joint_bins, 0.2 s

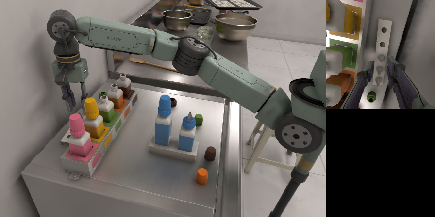R joints 24 106 -86 52 -80 103 -73, 876 30 83, 0 0 -100, 98 22 0, 30. Torso joints 571. Base. Camera 466 581 538, 19 -79 -58, -96 -26 5

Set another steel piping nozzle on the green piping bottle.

129 126 127 129 128 127 126 63 128 128 128 128
